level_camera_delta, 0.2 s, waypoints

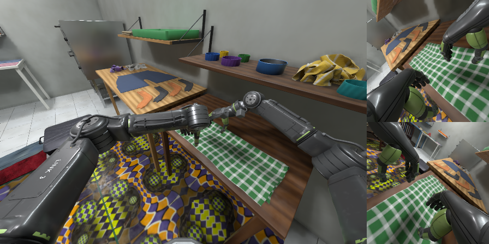R 165 417 479, -12 99 -3, -81 -8 57, 59, tips 15 10 124, 21 84 125, 4 84 125, -13 85 122, -28 87 110. L 46 410 402, 8 100 1, 26 -1 -97, 60, tips 15 -9 124, 21 -84 125, 4 -85 126, -13 -85 122, -28 -87 109. Base. Head 0 38. Camera 1240, 0 62 79, 100 0 0

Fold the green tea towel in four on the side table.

R505518503502501503501t500500500i500500500m500500500r500500500l500500500 L507517506500500500501t500500500i500500500m500500500r500499500l500500500 B500500500 E500499
